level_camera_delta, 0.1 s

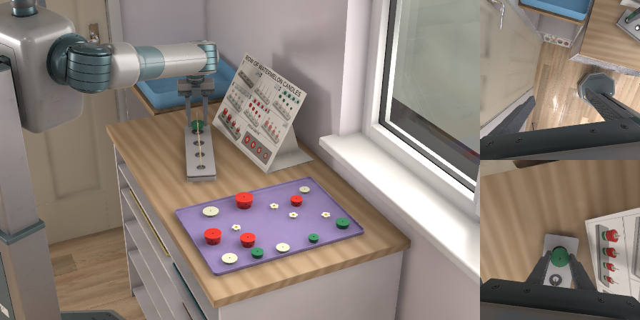R -170 1175 2302, 0 100 0, 100 0 9, 46. L -746 804 2424, 0 100 0, 73 0 -69, 128. Base. Camera 1238, -1 50 86, 100 1 0

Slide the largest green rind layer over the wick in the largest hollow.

R500519501500500500494 L500500500 B500500500
